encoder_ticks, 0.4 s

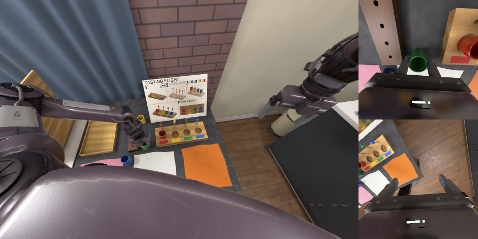R joints -29 135 37 114 -71 34 146, 437 -265 406, 0 0 -100, 0 -100 0, 110. L joints 78 63 -123 109 -48 -19 -28, 341 299 47, 1 0 -100, 36 -93 0, 45. Torso joints 854. Base. Camera 123 18 753, 53 14 -83, 25 -97 0
1722,3588,2473,3350,1238,2439,3709,110,2936,2769,643,3288,1497,1836,1724,45,854,0,0,2048

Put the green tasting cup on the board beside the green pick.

1723,3587,2473,3351,1238,2439,3709,110,2958,2790,653,3318,1465,1836,1734,40,854,0,0,2048
